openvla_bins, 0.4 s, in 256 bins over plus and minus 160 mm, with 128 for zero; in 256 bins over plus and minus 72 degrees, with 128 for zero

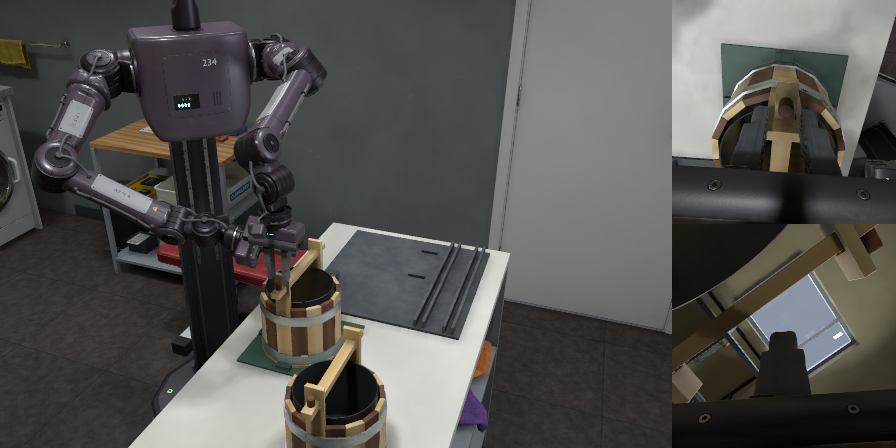R -101 63 1427, 97 23 -9, 24 -82 52, 0. L -123 106 1330, 1 90 44, -93 -16 34, 24. Base. Camera 1778, -1 -89 -45

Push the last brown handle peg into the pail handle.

73 103 104 126 114 139 93 154 64 165 128 116 122 149 128 128 128
